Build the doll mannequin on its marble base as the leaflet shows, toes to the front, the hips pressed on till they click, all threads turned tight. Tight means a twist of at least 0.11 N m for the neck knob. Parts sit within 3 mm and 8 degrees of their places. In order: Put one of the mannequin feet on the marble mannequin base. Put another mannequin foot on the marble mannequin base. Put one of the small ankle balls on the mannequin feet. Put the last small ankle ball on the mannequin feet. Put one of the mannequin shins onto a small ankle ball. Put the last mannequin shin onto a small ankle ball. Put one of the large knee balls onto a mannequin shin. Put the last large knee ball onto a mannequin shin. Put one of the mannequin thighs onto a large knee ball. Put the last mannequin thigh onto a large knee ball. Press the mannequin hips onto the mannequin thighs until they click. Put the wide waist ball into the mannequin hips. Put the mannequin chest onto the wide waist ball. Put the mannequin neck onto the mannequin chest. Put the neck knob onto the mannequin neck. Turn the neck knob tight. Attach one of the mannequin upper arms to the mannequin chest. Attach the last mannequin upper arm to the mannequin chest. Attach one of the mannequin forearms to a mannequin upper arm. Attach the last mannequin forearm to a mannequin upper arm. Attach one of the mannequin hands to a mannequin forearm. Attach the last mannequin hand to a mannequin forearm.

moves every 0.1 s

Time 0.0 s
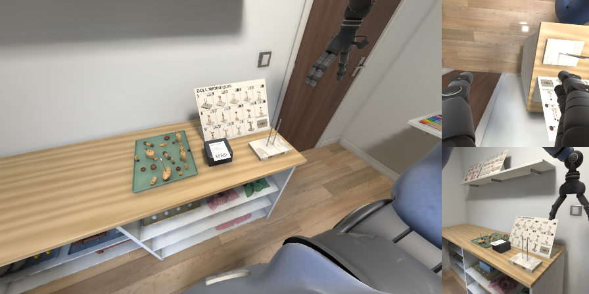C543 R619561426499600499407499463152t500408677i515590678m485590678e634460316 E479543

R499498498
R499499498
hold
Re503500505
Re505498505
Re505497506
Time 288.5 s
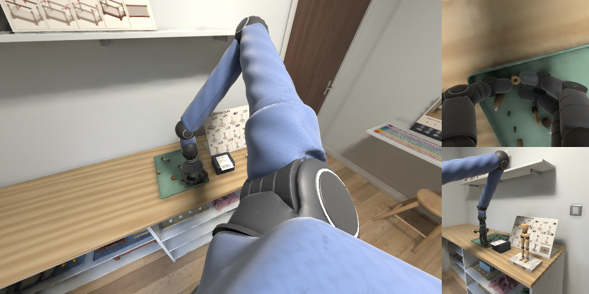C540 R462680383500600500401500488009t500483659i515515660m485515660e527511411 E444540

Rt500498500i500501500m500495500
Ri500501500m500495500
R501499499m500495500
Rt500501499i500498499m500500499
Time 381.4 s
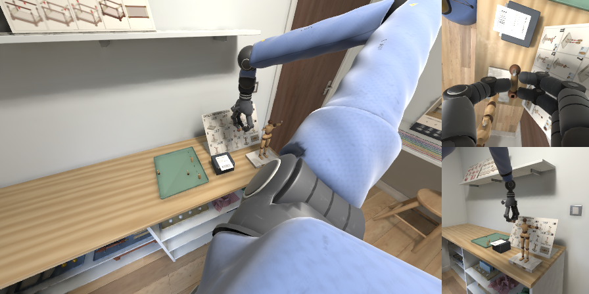C540 R532616428499600501448499585009t500482659i515514660m485514660e615496369 E444540

R545478499500516499500
R533484499500510499500
R519490499499505500500
R507495500500502500500
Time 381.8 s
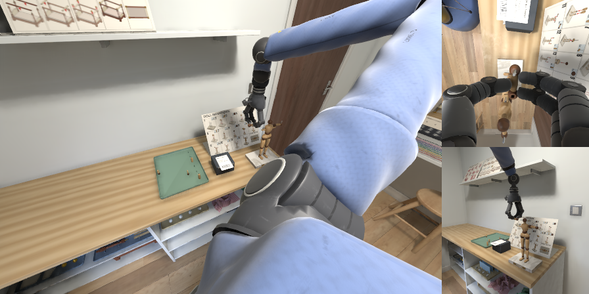C540 R544610429499600500460499592009t500482659i515514660m485514660e622490358 E444540

hold
R499499499500500499500
hold
R505499498499500499500
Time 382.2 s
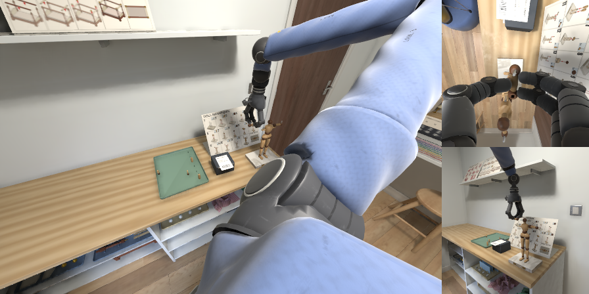C540 R544611429500600500460500592009t500482659i515514660m485514660e622489358 E444540

R515501498498499499500
R521503498497499498500
R523503498497500498500
R518503498497500498500
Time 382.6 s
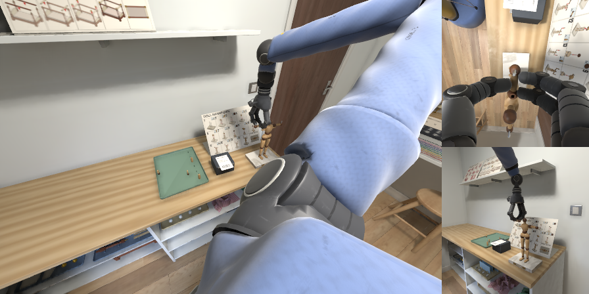C540 R553612428502600496460505591009t500482659i515514660m485514660e622488356 E444540

R508503499
R501504499
R499504498
R500503498
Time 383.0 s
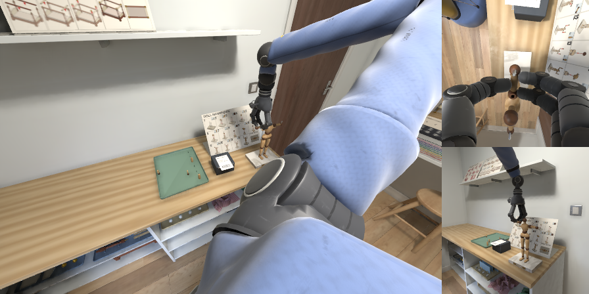C540 R554615428503600495460506591009t500482659i515514660m485514660e621488357 E444540

R500501498
R500501499
R500502499
hold
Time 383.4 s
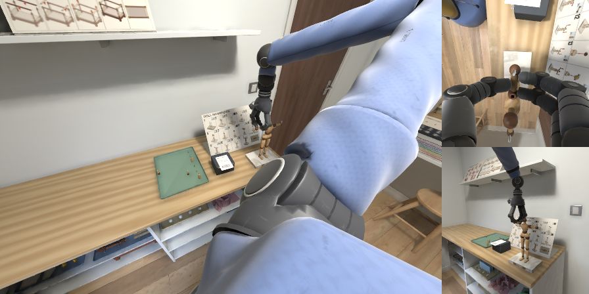C540 R554616428503600495460506591009t500482659i515514660m485514660e621489358 E444540

hold
R501499498
hold
hold
R501504499
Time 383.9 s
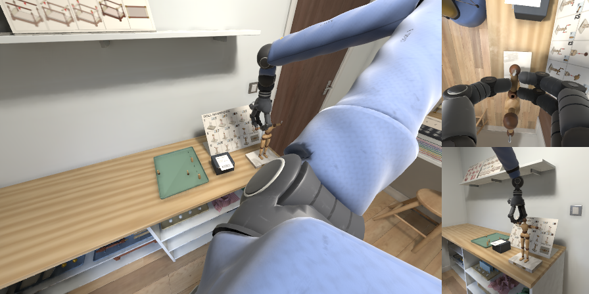C540 R554616428503600495460506591009t500482659i515514660m485514660e622489357 E444540

R501509499499500500500t500504497i500498499m500496498
R501507499t500501499i500499499m500499499
Rt500499500i500501500m500501500
Rt500497501i500502500m500503500
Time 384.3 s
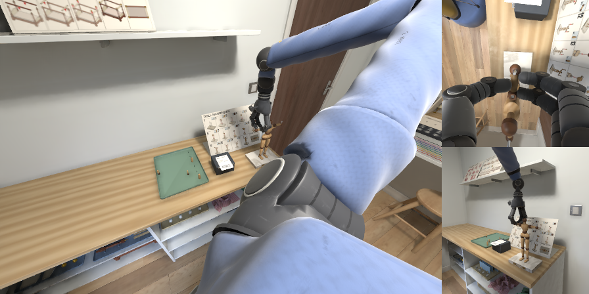C540 R554619428503600494460507591009t500482658i515514660m485514660e621490359 E444540

Rt500496501i500504500m500504501
Rt500495500i500505500m500505500
Ri500505500m500506500
Ri500504500m500504500
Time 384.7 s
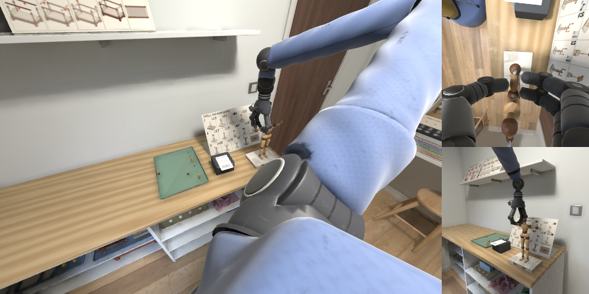C540 R554619428503600494460507591020t500477659i515519660m485519660e621490359 E444540

hold
hold
hold
hold
R500487499
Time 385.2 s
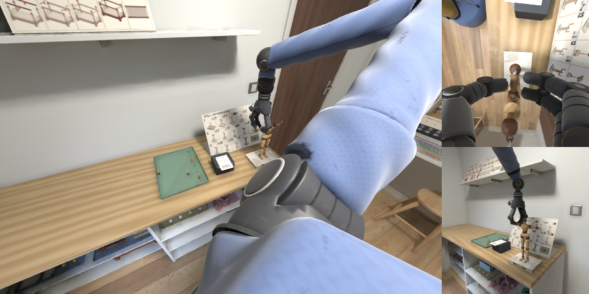C540 R554618428503600494460507591022t500476659i515522660m485521660e621490359 E444540

R498476499
R489471498
R479474497500499500500e485483502
R470491498500497500500e476483511
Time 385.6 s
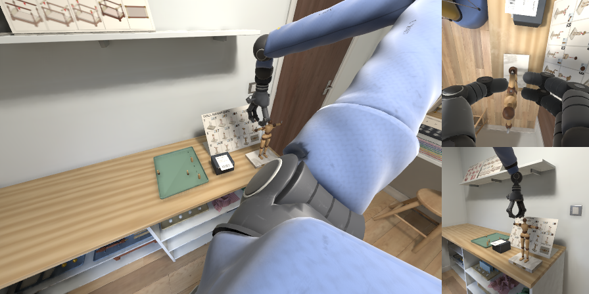C540 R548608428503600494459506591022t500476659i515522660m485521660e618484357 E444540

R464509497500497500500e480500522
R460519498500497501500t500504500i500496500m500497500e485516529
R455524498501495501500t500504499i500498499m500498499
R450528497501493501500t500503500i500497500m500497500
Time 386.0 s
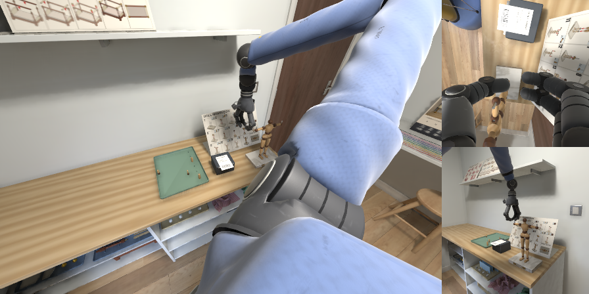C540 R529617427504600495452506588017t500480658i515519660m485519660e609487369 E444540

R447528495501493501500t500502499i500499499m500499499
R448527495501493502500t500499500i500501500m500501500
R456523496501493502500t500501500i500499500m500499500
R464519497502494501500t500499501i500501501m500500501
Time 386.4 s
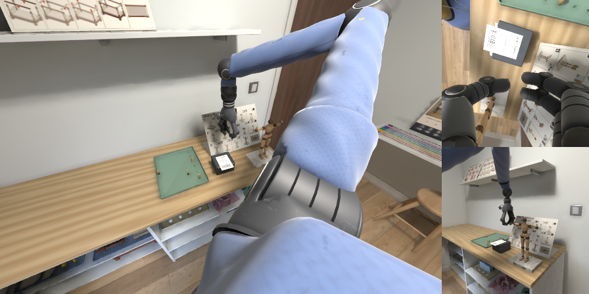C540 R509629426503600496443505582016t500480658i515519660m485519660e600502385 E444540

R468517497502495501500t500501500i500499500m500498500
R472515496501496501500i500499500m500499500e487531521
R476513497501496501500i500499500e491528517
R478511498501497501500
